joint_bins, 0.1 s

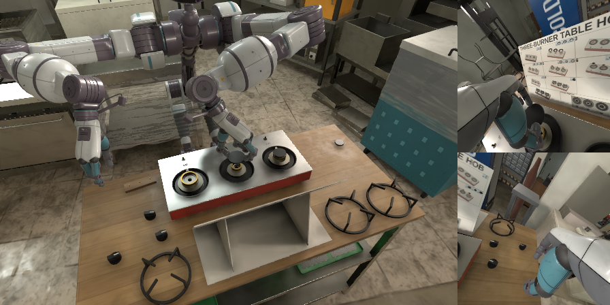R joints 150 77 -114 118 -114 75 -116, 683 -432 201, 0 0 -100, 94 -34 0, 36, tips 21 19 153, 22 97 155, 8 54 93. L joints 138 18 -105 99 76 -102 127, 748 -17 182, 1 1 -100, -65 -76 -2, 29, tips 23 -25 139, 24 -92 141, 9 -56 78. Torso joints 402. Base. Camera 1336 -237 817, -68 22 -70, 33 94 -2

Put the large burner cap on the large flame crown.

126 135 126 124 128 119 115 78 128 128 128 128 128 128 128 128 128 127 119 129 123 131 127 132 30 128 128 128 128 128 128 128 128 128 128 128 128 128
